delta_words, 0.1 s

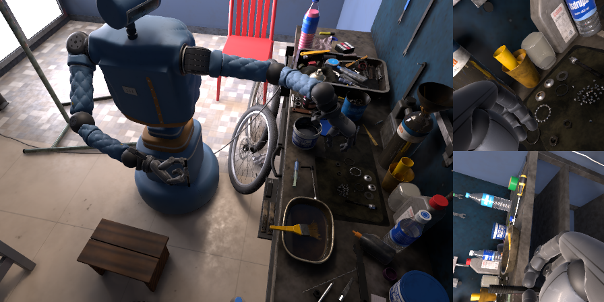R -135 792 595, 95 -22 23, 31 43 -85, 0, tips 17 36 108, 24 52 109, 6 45 63, -14 43 56. L 402 770 676, 0 100 0, -92 0 39, 25, tips 17 -25 124, 25 -69 125, 6 -65 123, -13 -40 67. Camera 876, 0 76 65, 100 0 0

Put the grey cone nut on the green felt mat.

R right 0t506516493i499481482m500500500r500500500 L right 0 open 28t500530500i503467499m500522463r500500499
